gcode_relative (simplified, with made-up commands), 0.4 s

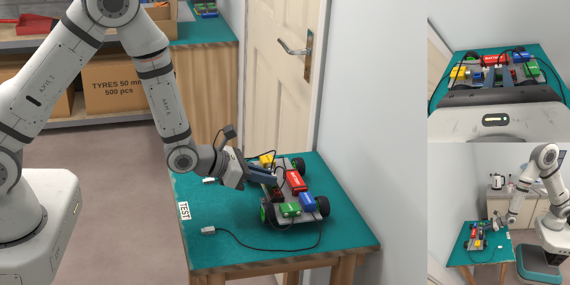R 623 155 79, 89 20 -40, 22 -98 0, 15. Camera 527 -893 784, -3 86 -50, 100 3 -1

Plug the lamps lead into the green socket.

G91 G1 X-0.3 Y0.2 Z-12.0 A0.0 B0.0 C0.0 S0.0
